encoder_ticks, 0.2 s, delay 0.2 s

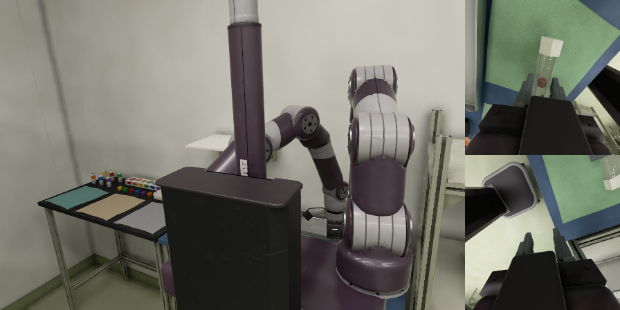R joints -14 6 43 128 0 3 -64, 264 -139 932, 0 0 -100, 98 -22 0, 42. L joints -32 53 8 94 0 25 -44, 422 -40 873, 0 0 -100, -97 -24 0, 36. Torso joints 763. Base. Camera -503 -240 1480, 82 51 -27, 51 -86 -6
1890,2111,2538,3504,2050,2086,1325,42,1680,2653,2136,3122,2050,2330,1545,36,763,0,0,2048

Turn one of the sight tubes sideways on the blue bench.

1893,2151,2557,3492,1994,2032,1242,42,1649,2700,2117,3084,2058,2340,1424,33,763,0,0,2048
